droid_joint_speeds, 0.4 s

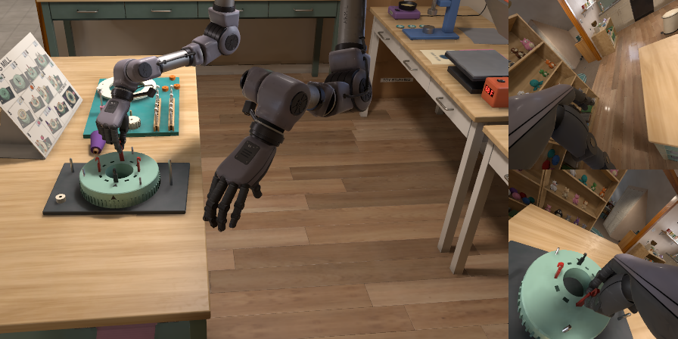R joints -3 2 94 23 -54 -29, 461 -222 110, 5 8 -100, 91 40 8, 0, tips 15 39 125, 21 55 126, 5 44 67, -12 42 60, -27 39 54. L joints 24 25 91 24 -78 0, 592 424 327, 0 0 -100, -100 0 0, 96, tips 15 12 123, 26 -105 124, 5 -106 125, -16 -106 122, -40 -102 103. Torso joints 787. Base. Camera 1149 1031 947, -59 -59 -55, -72 69 3

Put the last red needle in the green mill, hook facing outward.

[0.01, 0.00, -0.07, 0.02, 0.06, -0.03, 1.00, 0.000, 0.000, 0.000, 0.000, 0.000, 0.000, 0.000, 0.000, 0.000, 0.000, 0.000, 0.000, 0.000, 0.000, 0.000, 0.00, 0.00, 0.00, 0.00, 0.00, 0.00, 0.00, 0.000, 0.000, 0.000, 0.000, 0.000, 0.000, 0.000, 0.000, 0.000, 0.000, 0.000, 0.000, 0.000, 0.000, 0.000, 0.000, 0.000, 0.000, 0.000]
